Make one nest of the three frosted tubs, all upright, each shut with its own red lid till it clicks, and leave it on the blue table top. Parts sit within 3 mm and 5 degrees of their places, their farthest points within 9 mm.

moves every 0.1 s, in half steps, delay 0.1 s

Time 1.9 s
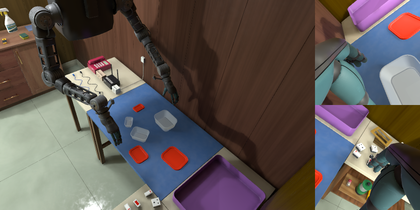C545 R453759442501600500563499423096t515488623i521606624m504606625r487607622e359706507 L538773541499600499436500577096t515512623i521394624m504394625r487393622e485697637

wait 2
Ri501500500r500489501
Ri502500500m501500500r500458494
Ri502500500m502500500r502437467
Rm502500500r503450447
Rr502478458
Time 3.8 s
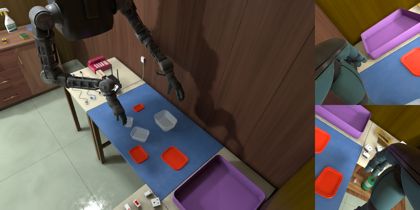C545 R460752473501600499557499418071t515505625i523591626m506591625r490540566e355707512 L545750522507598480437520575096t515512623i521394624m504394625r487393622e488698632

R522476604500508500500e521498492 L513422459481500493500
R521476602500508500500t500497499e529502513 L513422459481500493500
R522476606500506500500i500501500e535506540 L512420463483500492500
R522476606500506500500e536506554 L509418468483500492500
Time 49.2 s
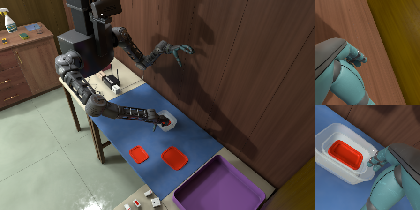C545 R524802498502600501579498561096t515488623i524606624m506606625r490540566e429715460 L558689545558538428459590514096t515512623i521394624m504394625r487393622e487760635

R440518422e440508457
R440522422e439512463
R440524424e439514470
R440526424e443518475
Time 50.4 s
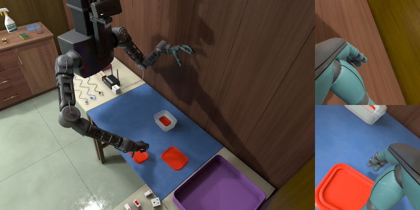C545 R490817453501600501579498561096t515488623i524606624m506606625r490540566e396723444 L558689545558538428459590514096t515512623i521394624m504394625r487393622e487760634

hold
hold
hold
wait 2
R504514501
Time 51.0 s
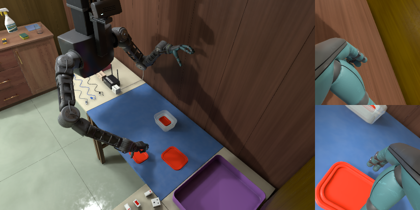C545 R489817453501600501579498561096t515488623i524606624m506606625r490540566e395723444 L558689545558538428459590514096t515512623i521394624m504394625r487393622e487760634

R507528502499498498500
R503530503
R501524502
R500520500
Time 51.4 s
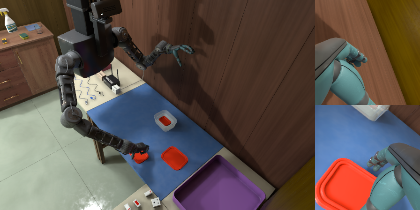C545 R490822454502600501579498562096t515488623i524606624m506606625r490540566e397726446 L558689545558538428459590514096t515512623i521394624m504394625r487393622e487760634

R500516500
hold
hold
hold
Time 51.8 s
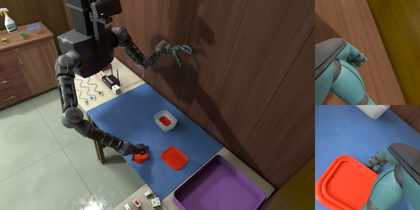C545 R490824454502600501579497562096t515488623i524606624m507606625r490540566e398728447 L558689545558538428459590514096t515512623i521394624m504394625r487393622e487760634

R500504500t500508501i500492501m500495500
hold
Rm499494500
Rt500505501i500496501m499498500
Rt500508502i499492502m500497501
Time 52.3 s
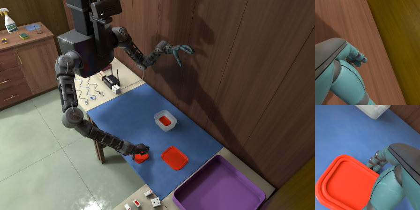C545 R491824454503600501579497562096t515492623i524602624m507604625r490540566e398729448 L558689545558538428459590514096t515512623i521394624m504394625r487393622e487760634

Rt500513502i499489502m500494501r500500498
Rt500515502i499489502r500500497
Rt501517503i499489502m500493501
Rt501516503r500500497
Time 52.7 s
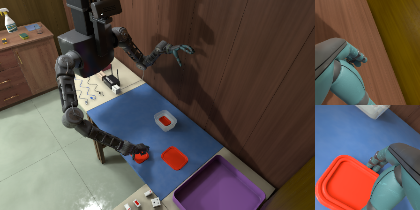C545 R491824454503600501579497562094t514492624i524601624m507603625r490540563e398728448 L558689545558538428459590514096t515512623i521394624m504394625r487393622e487760634

Rt501515503i499490502m500494501r500500497
Rt501516502i499489502
Rt501515502i499490502r500500497
R496504499t501512502i499491502m500496501
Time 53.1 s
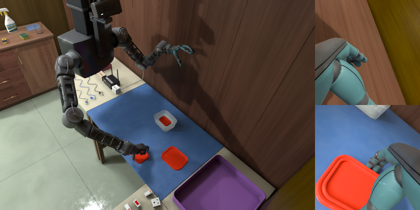C545 R491824454502600501579497562094t515493624i524601624m507602625r490540560e398728448 L558689545558538428459590514096t515512623i521394624m504394625r487393622e487760634

R496502499t501510502i499492502m500497501r500501498
Rt501508502i500493502
R498498499m500498500r500502500
R498492501t501507501
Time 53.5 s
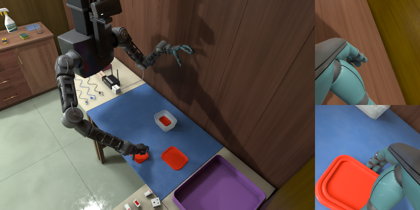C545 R490824454502600501579498562095t515492624i524602625m507603625r490541558e398728447 L558689545558538428459590514096t515512623i521394624m504394625r487393622e487760634

R498484501i499494501r500501502
R500474500t501506501m500499500r500500502
R502468499r500499502
R500476500e497480490
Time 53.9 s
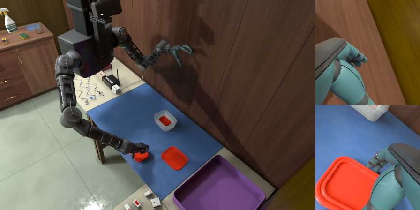C545 R490820454502600501579498562095t515492623i524601625m507603625r490542560e397726446 L558689545558538428459590514096t515512623i521394624m504394625r487393622e487760634

Rr500499501
Rt500507502i500495501r500500501
R500502500
R502498501r500500501
